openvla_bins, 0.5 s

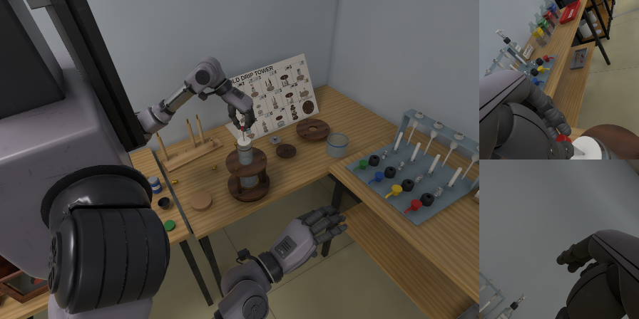R 188 169 650, 84 7 53, 26 -92 -30, 96, tips 15 -12 123, 26 105 124, 5 106 125, -16 106 122, -40 102 103. L 8 -116 998, 9 73 68, -92 -20 33, 5, tips 15 -37 124, 21 -57 125, 5 -57 125, -12 -43 56, -28 -40 51. Base. Camera 925, -10 -72 -69

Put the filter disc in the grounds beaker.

128 128 128 128 128 128 255 128 128 128 128 128 128 128 128 128 128 128 128 128 128 128 131 152 152 126 125 131 0 128 128 128 128 128 128 128 128 128 128 128 128 128 128 128 128 128 128
